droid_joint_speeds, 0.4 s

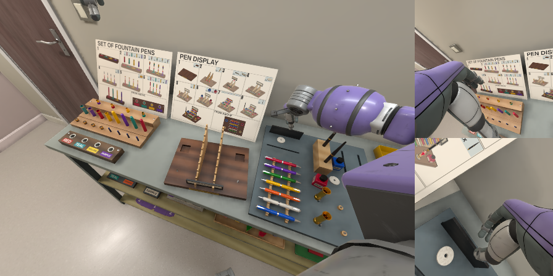R joints 47 71 -54 88 32 -63 54, 438 -531 89, -19 -28 -94, 87 -49 -3, 20, tips 15 29 124, 21 64 125, 4 64 125, -13 65 122. L joints 109 11 -53 71 50 -105 45, 574 32 505, 0 0 -100, -100 0 0, 96, tips 15 12 123, 21 -106 124, 4 -106 125, -13 -107 122. Torso joints 518. Base. Head -21 50. Camera 100 -28 590, 60 -23 -77, -36 -93 0

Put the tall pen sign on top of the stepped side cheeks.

[-0.06, -0.08, -0.02, -0.13, -0.08, 0.10, 0.03, 0.79, 0.000, 0.000, 0.000, 0.000, 0.000, 0.000, 0.000, 0.000, 0.000, 0.000, 0.000, 0.000, 0.00, 0.00, 0.00, 0.00, 0.00, 0.00, 0.00, 0.00, 0.000, 0.000, 0.000, 0.000, 0.000, 0.000, 0.000, 0.000, 0.000, 0.000, 0.000, 0.000, 0.000, 0.000, 0.000, 0.000, 0.00, 0.00]
